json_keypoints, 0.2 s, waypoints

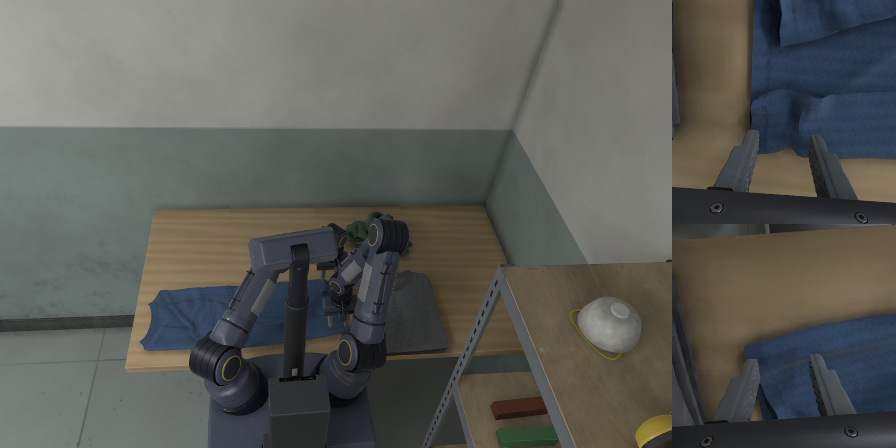R 318 -185 47, 0 -1 -100, 0 100 -1, 42. L 515 -182 46, 0 0 -100, 0 100 0, 42. Base. Camera -777 85 1603, 70 -14 -70, -13 -99 8
{"right": {"points": [318.6, -184.4, 167.0, 318.3, -216.7, 47.3, 318.2, -154.3, 46.7]}, "left": {"points": [515.3, -182.1, 166.2, 515.0, -151.0, 46.2, 515.3, -213.2, 46.1]}, "base": [0.0, 0.0, 0.000]}

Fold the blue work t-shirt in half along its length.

{"right": {"points": [320.7, -186.9, 145.5, 320.4, -219.2, 25.7, 320.4, -156.8, 25.2]}, "left": {"points": [518.6, -183.7, 144.0, 518.5, -152.7, 24.0, 518.8, -214.9, 24.1]}}
